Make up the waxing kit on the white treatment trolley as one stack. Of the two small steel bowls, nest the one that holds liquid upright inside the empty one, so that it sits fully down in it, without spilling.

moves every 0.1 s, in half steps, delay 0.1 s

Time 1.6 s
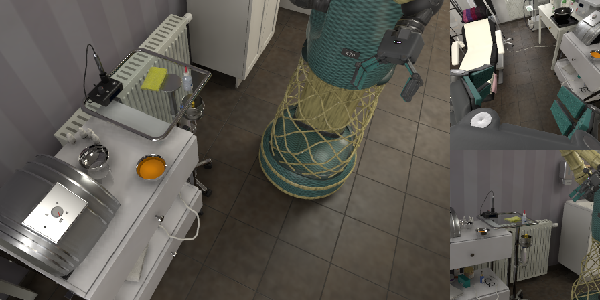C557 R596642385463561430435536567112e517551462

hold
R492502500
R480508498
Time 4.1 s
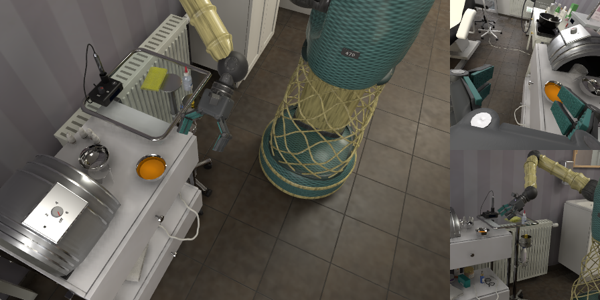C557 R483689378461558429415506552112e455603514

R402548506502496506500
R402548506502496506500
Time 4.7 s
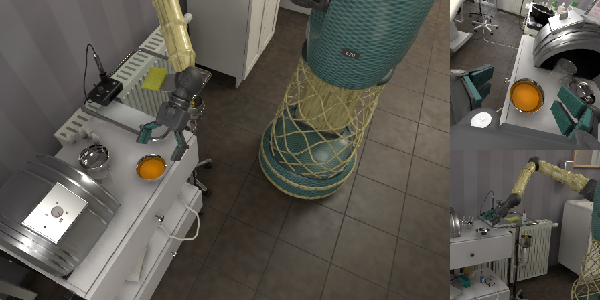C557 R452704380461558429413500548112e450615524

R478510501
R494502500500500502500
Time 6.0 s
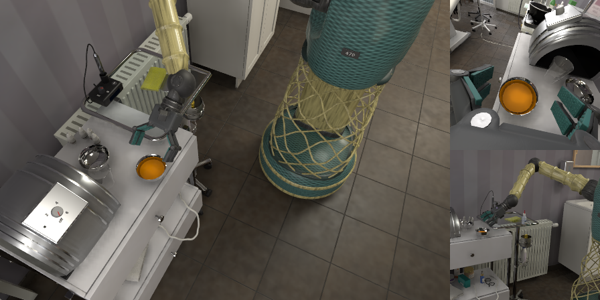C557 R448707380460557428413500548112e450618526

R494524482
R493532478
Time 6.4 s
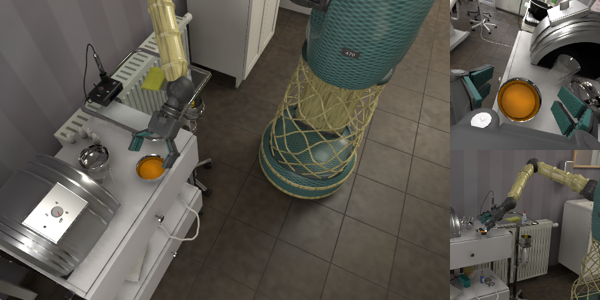C557 R446712376460557429413500549112e449619520

R498520490
R498514494
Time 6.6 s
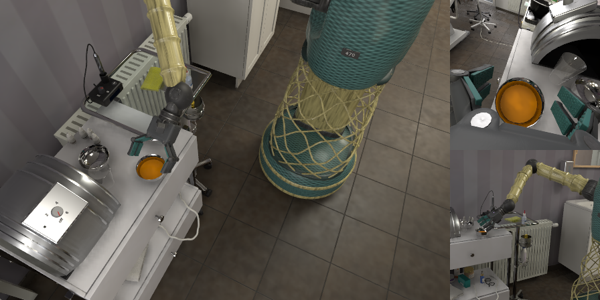C557 R446715374460558429413500549112e449620517

hold
hold
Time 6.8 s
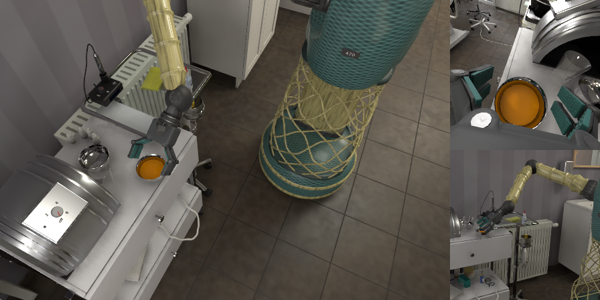C557 R445717374460557429413500549112e449621516

R502498500
R502500500500500500477
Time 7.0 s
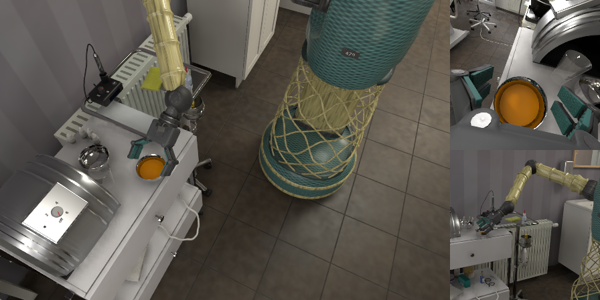C557 R445717374460557428413500549112e449621516

hold
hold
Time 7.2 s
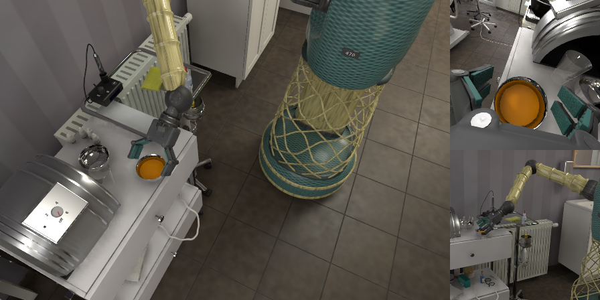C557 R445717374460557428413500548112e449621516

hold
hold
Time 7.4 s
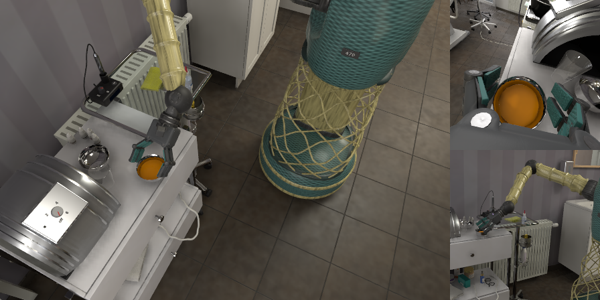C557 R445717374460557428413500548094e449621516

hold
R500498500500500500494
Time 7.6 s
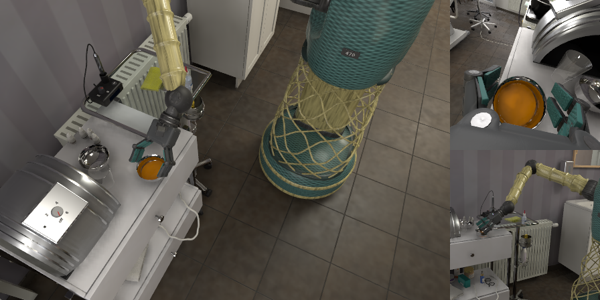C557 R445717374460557428413500548094e449621516

hold
hold
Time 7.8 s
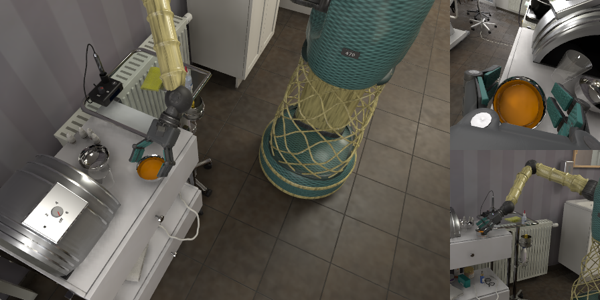C557 R445717374460557428413500548094e449621516

hold
hold
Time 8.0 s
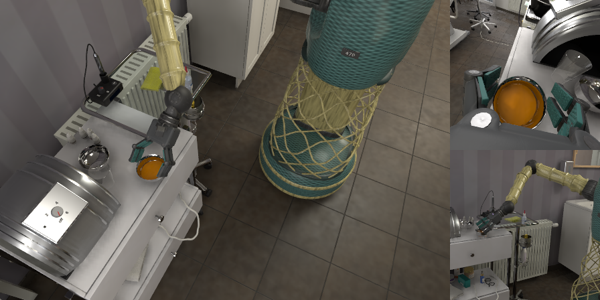C557 R445717374460558428413500548094e449621516

hold
hold
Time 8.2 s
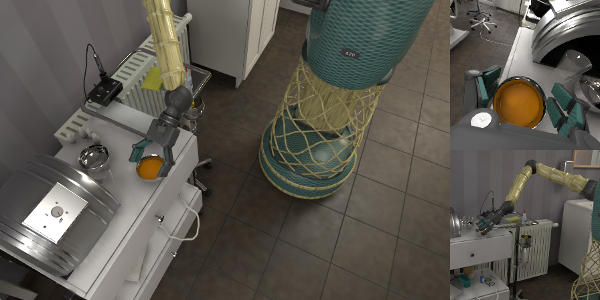C557 R445717374460557428413500548094e449621516

hold
hold
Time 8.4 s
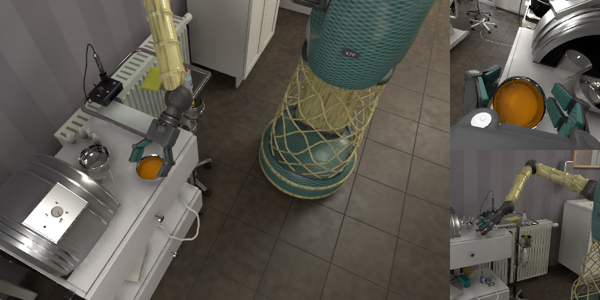C557 R445717374460557428413500548094e449621516

hold
R500496500
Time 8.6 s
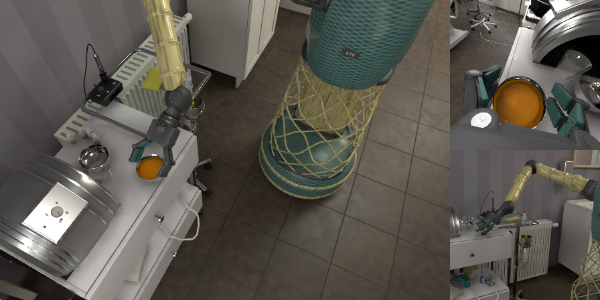C557 R445717374460557428413500548094e449621516

R498488500
R496480504
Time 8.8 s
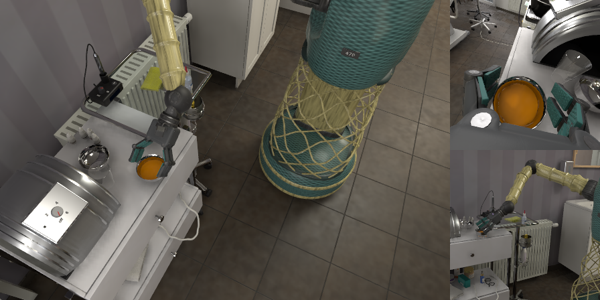C557 R445717374460557428413500548094e449621516

R490468510500498500500
R478456517500494500500
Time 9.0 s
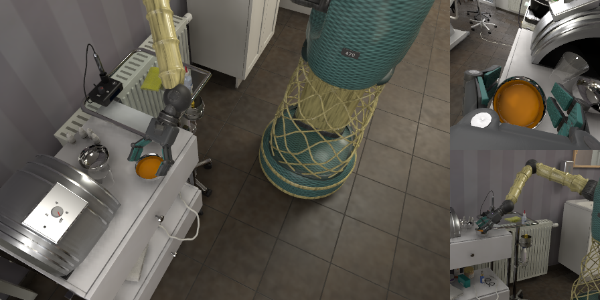C557 R444715374460557428412500548094e449620517

R461450529500486500500e509472558
R447450539500478500500e510476572
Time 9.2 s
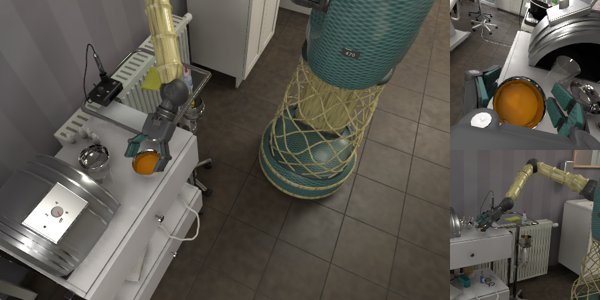C557 R442710376462557428412500547094e449618522

R435466545500472500500e512474568
R429484546500468500500
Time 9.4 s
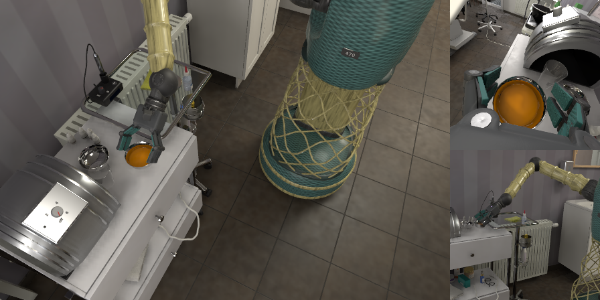C557 R436705380468557425408500539094e450616530

R427494548500468502500
R427494548502470502500
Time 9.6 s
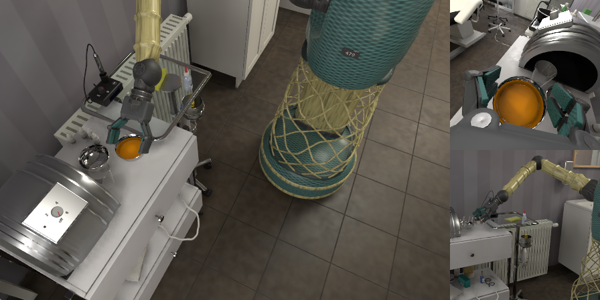C557 R428703385478557421404501527094e452611535

R437494545502476500500
R449496535502484500500
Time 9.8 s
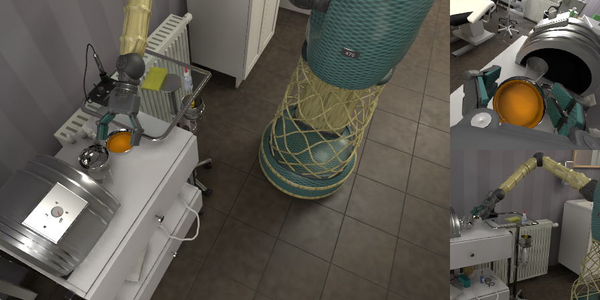C557 R420703391487557419401500516094e455604534

R463500523502490502500
R478502515
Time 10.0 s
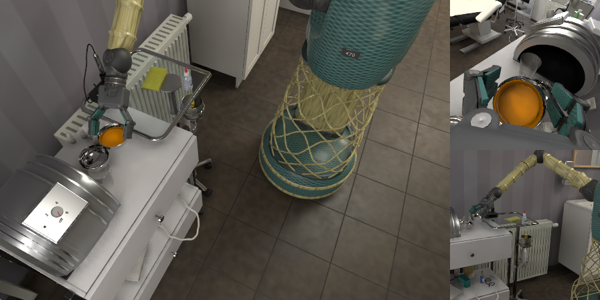C557 R414702395493557418400501509094e456599532

R492500508500498500500
hold
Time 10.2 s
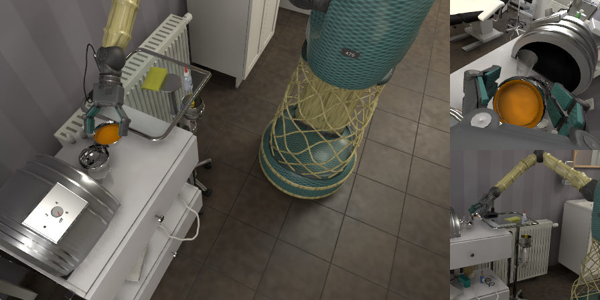C557 R411703397494558418400500507094e457598531

hold
hold
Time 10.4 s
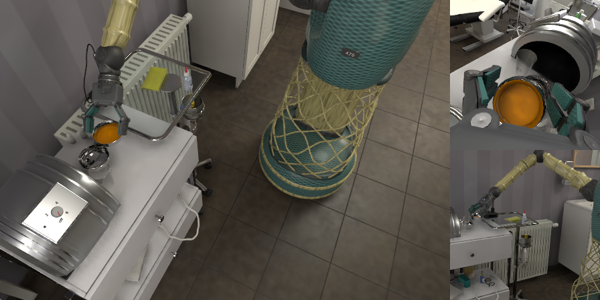C557 R411703397495557418400500506094e457598531

hold
hold
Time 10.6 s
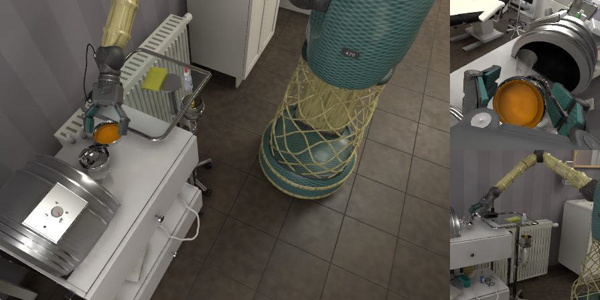C557 R411703397495557418400500506094e457598531

hold
hold
